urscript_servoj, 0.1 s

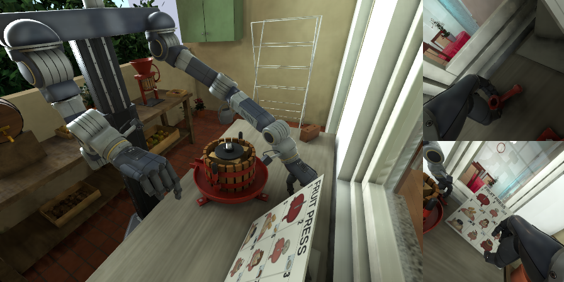R joints -14 12 20 115 15 -70 -26, 527 -176 222, 38 3 -92, 88 30 37, 24, tips 15 19 124, 15 74 125, 6 43 74, -10 40 66, -22 39 60. L joints 13 59 -68 25 48 -35 16, 716 187 24, 0 0 -100, -100 5 0, 27, tips 15 -25 124, 24 -66 125, 7 -67 125, -10 -40 62, -21 -39 57. Torso joints 660. Base. Camera 841 -332 563, -60 60 -53, 74 66 -8
servoj([-0.2456, 0.2066, 0.3547, 2.0013, 0.2703, -1.2166, -0.4468]) # right
rq_move(190) # right
set_thumb([0.015, 0.019, 0.124]) # right
set_index([0.015, 0.074, 0.125]) # right
set_middle([0.006, 0.043, 0.074]) # right
set_ring([-0.010, 0.040, 0.066]) # right
set_little([-0.022, 0.039, 0.060]) # right
servoj([0.2187, 1.0365, -1.1926, 0.4377, 0.8333, -0.6064, 0.2729]) # left
rq_move(184) # left
set_thumb([0.015, -0.025, 0.124]) # left
set_index([0.024, -0.066, 0.125]) # left
set_middle([0.007, -0.067, 0.125]) # left
set_ring([-0.010, -0.040, 0.062]) # left
set_little([-0.021, -0.039, 0.057]) # left
set_torso([0.660])
set_base([0.000, 0.000, 0.0000])

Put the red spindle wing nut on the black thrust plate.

set_thumb([0.016, 0.019, 0.124]) # right
set_middle([0.006, 0.044, 0.074]) # right
set_ring([-0.010, 0.040, 0.067]) # right
set_little([-0.021, 0.039, 0.060]) # right
servoj([0.2179, 1.0371, -1.1920, 0.4364, 0.8344, -0.6064, 0.2717]) # left
rq_move(223) # left
set_thumb([0.017, -0.041, 0.120]) # left
set_index([0.023, -0.060, 0.124]) # left
set_middle([0.006, -0.058, 0.122]) # left
set_ring([-0.010, -0.040, 0.059]) # left
set_little([-0.020, -0.040, 0.054]) # left
